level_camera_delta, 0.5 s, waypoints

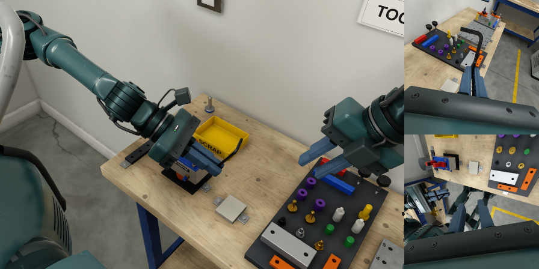R 191 418 366, -47 86 19, 80 51 -32, 25. L 34 500 428, 80 50 -31, -36 0 -93, 4. Base. Camera 707, 1 69 72, 100 -2 0

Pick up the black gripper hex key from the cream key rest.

R403497544499502500500 L500500500500500500496 B500500500
